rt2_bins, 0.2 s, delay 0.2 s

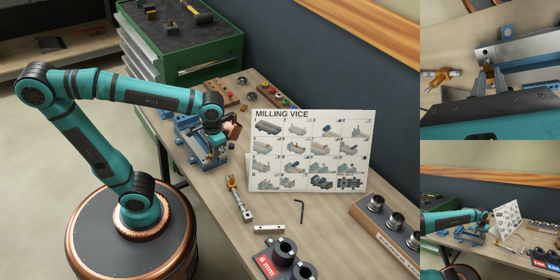R 335 -162 880, 3 -4 -100, 0 100 -4, 19. Camera -142 -941 1842, 36 62 -70, 87 -50 1

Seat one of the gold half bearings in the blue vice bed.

0 127 128 128 128 128 128 255
